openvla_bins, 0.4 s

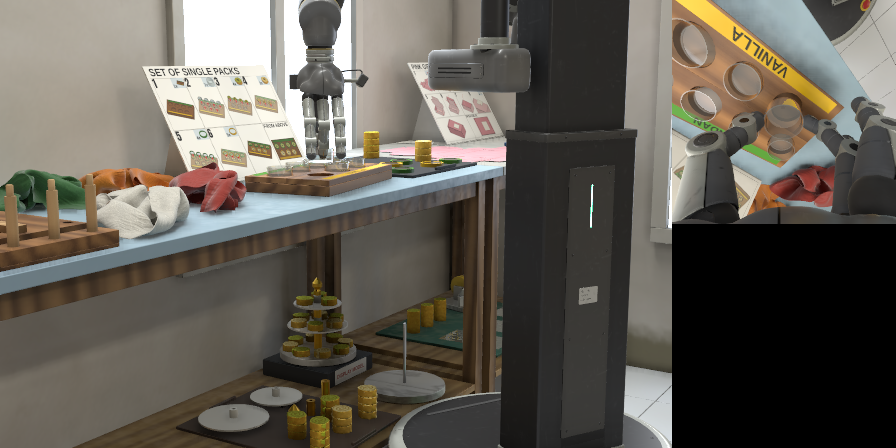R -32 -166 2024, 1 99 17, 12 17 -98, 49, tips 0 -38 176, 30 96 176, 0 35 178, -30 96 176. Base. Camera 277, -1 -99 -17

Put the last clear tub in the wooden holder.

126 134 124 129 127 128 57 128 128 128 128 128 128 128 128 128 128 128 128 128 128 128
